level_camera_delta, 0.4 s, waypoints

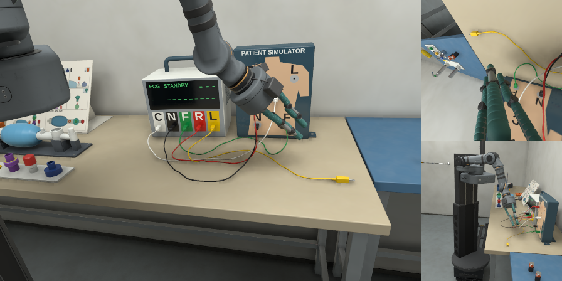R 199 313 691, 68 71 17, -69 70 -17, 26. Base. Camera 432, -4 43 90, 100 8 0

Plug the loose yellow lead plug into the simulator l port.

R558570429499556497500 B500500500
